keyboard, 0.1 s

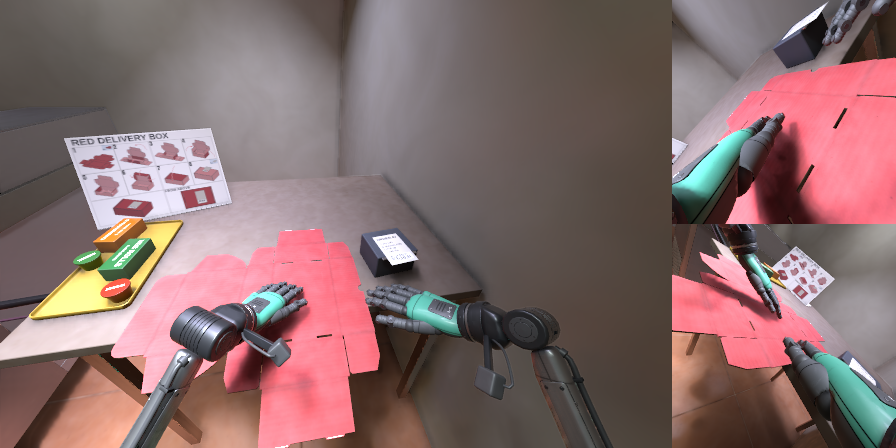R 157 453 256, -18 98 13, -74 -22 64, 30, tips 56 104 74, 27 143 97, 4 154 102, -17 145 98, -40 123 85. L -117 481 281, 2 99 10, -33 10 -94, 27, tips 56 -104 74, 27 -144 97, 4 -149 106, -18 -145 97, -40 -123 85. Base. Head -10 26. Camera 1286, 2 56 82, 100 -3 0

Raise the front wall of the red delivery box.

R> x1 L> x2 middle 1 -1 -1
